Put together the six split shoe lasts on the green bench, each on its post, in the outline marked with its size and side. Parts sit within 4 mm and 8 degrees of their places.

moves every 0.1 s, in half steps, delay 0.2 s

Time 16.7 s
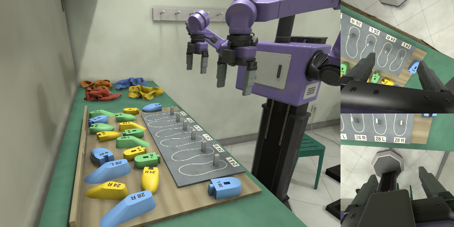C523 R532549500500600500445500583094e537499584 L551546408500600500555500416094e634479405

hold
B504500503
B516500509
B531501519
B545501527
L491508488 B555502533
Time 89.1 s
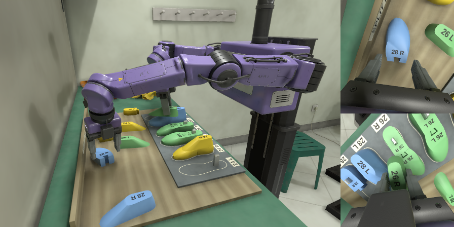C523 R507586452517598502507500400040e495530537 L450594391490598515583499556067e538529398

R552504485500456500500
R526500492
hold
hold
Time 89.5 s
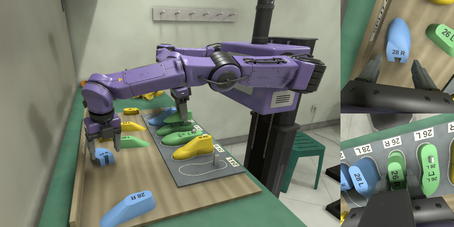C523 R516587450516599506531500405040e494532530 L450594391490598515583500556067e538529398

hold
hold
R503506500 L503510500500496500500
R504512501500498500500 L503522500497492500500
R504520501 L503538500
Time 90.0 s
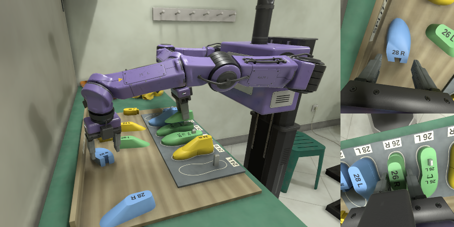C523 R516587450516598506532500405040e494532530 L450594391490598515582500557067e538529398

R502522501 L501548498
R500524500 L503546500
R500524500 L500536500
R500520500 L500524500
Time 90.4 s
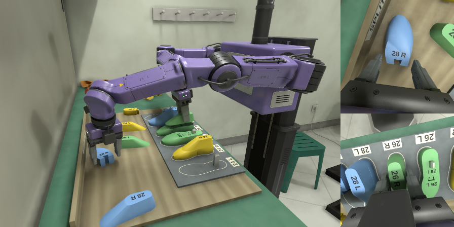C523 R516591450516598506533500406040e494534530 L451601391490599514581500559067e538530398

R502516501 L500512500500500500460
R500510500 L500506500500500500460
L500500500500500500460
L500500500500500500490
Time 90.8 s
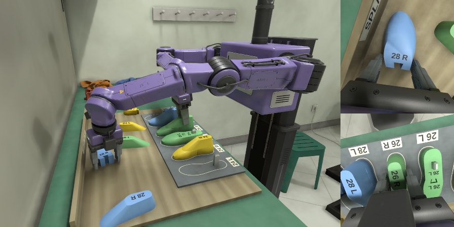C523 R516593450516598506533500406040e494535530 L451604391490599514581500559052e537533398

L500500500500500500490
L500500500500500500490
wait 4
R500502500500500500511
hold
hold
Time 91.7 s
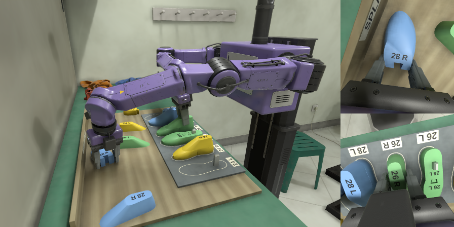C523 R516593450517598506533500406050e494536530 L451604391490599514581500559052e537533398

hold
R500492500 L502490501500502500500
R501476498e498492499 L502472504500504500500
R500454500 L507442513500518500500
R498434503 L515412529500540500500
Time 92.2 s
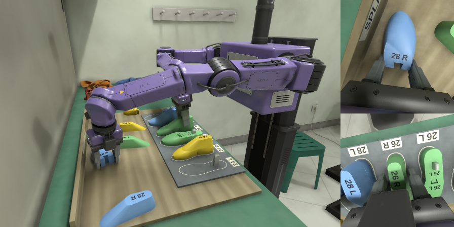C523 R516593450517598506533500406051e494535530 L451603391490599514581500559052e537532398

R481432515499502502500 L525394550500566500500
R456444534499506504500 L533392566500592500500
R423464557498508506500e503488571 L538412578500610500500
R392482581499512507500e507502589 L542444583501620498500
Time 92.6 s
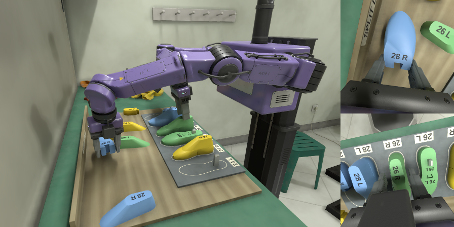C523 R515584451516599505533500406051e494529532 L453591395493599515592501539052e539519398

R371496595498514509504 L542472586501624498500
R359504603497516510500 L542490586501624498500
R355516605497516510500 L543496584501624498500
R354534607499516512500e522532586 L543498584500624500500e498484522
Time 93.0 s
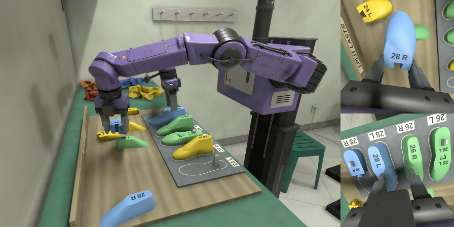C523 R499581463513599503527500404055e496530547 L459582408503599516597500477052e540513401

R353554608499516512500e522540573 L543498582501624498500
R353568608500516513500e522548560 L542500583501624498500e497498513
R357568606500516513500e520542549 L539500581501624498500e501488528
R363554601501514511500e516532535 L539498581500624500500e500482530
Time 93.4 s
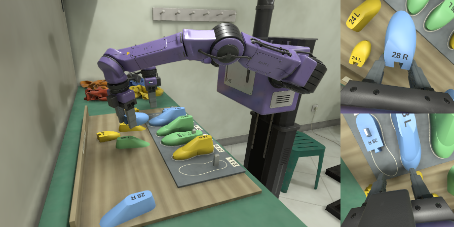C523 R476586479507600501518499402055e500535559 L466581421513599510561500421050e540511404

R385536586500512510500 L539498581500624500500
R414520565501510508500 L539498581500622500500
R447508540 L537500579500622497500
R471504521 L536500578501622498500
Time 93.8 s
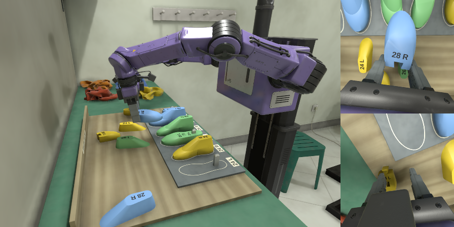C523 R454595496502600500510500400055e502539564 L473581436516599498489500401050e541508409

L534500580500624497500e503494522
R496500502 L536500581501624498500e502492517
L535498583500624500500e500496513
L535498583500622500500
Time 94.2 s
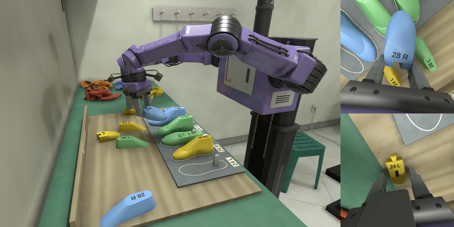C523 R450595498501600501509501400055e502540564 L477581447513599489436500423050e541507413

L532498583500622500500
L531500585501622498500
L532500586501624498500e495510509
L532504586500624500500e494516505
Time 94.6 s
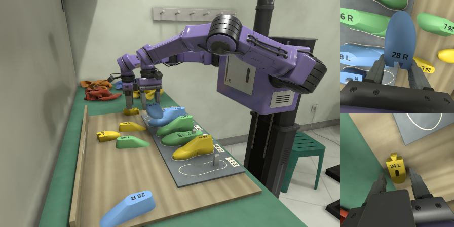C523 R450595498500600501508501400055e502540564 L483581461502599483401500489050e541506415

L534514587500624500500e489526504
L534530587500622500500e485538506
L532544586500620500500e484548508
L530552582500614500500e484554508
